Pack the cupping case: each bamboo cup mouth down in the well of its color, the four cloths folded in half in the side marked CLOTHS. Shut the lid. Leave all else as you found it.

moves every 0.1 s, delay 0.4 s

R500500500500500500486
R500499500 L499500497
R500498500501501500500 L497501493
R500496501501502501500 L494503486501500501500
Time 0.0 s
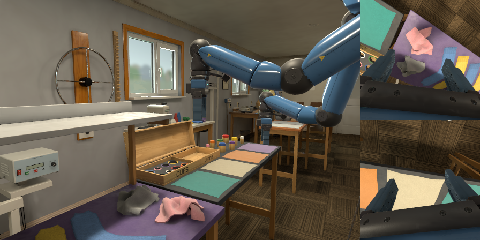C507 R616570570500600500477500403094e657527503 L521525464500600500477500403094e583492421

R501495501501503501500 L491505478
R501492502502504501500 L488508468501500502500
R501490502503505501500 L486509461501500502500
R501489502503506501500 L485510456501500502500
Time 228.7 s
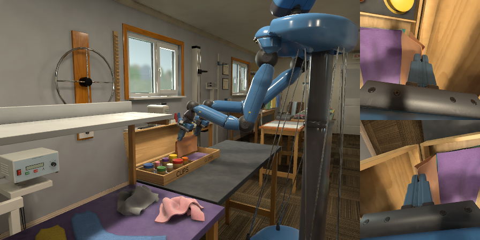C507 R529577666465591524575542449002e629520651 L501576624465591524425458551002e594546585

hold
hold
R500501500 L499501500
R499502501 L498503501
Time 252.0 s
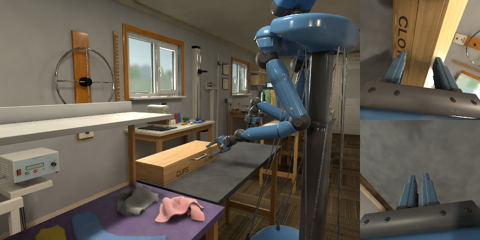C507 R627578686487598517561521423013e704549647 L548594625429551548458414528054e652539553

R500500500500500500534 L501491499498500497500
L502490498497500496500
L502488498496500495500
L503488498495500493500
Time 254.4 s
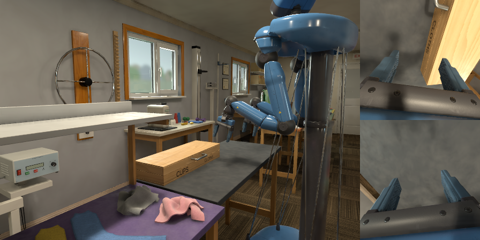C507 R627578686487598517560521423080e704549647 L565573614478596515420474554080e638546562

hold
hold
hold
hold
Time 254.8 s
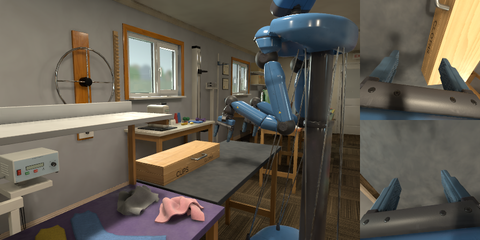C507 R627578686487598517560521423080e704549647 L565573614478596515420474554080e639546562

hold
hold
hold
hold
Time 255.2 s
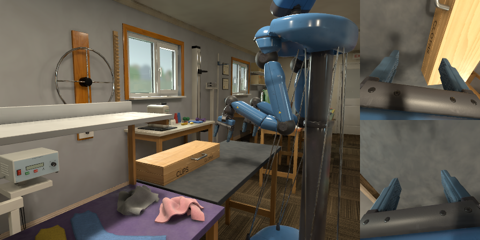C507 R627578686487598517560521423080e704549647 L565573614478596515420474554080e639546562

hold
hold
hold
hold
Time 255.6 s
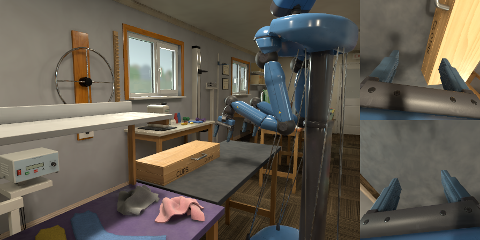C507 R627578686487598517560521423080e704549647 L565573614478596515420474554080e639546562

done
